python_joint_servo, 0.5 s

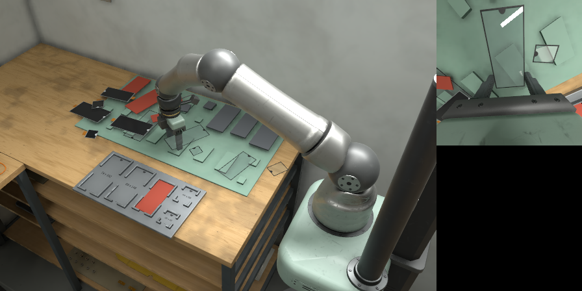R joints -6 58 -27 81 31 49 90, 640 -114 25, 0 0 -100, -86 50 0, 67. Torso joints 590. Base. Camera -19 728 990, 36 -63 -69, -87 -49 -1
arm.servo_j([-0.110, 1.017, -0.479, 1.409, 0.541, 0.851, 1.563])
arm.gripper.move(0.067)
torso.move(0.590)
base.move(0.000, 0.000, 0.000)

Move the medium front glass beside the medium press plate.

arm.servo_j([-0.106, 1.005, -0.481, 1.418, 0.537, 0.853, 1.556])
arm.gripper.move(0.082)
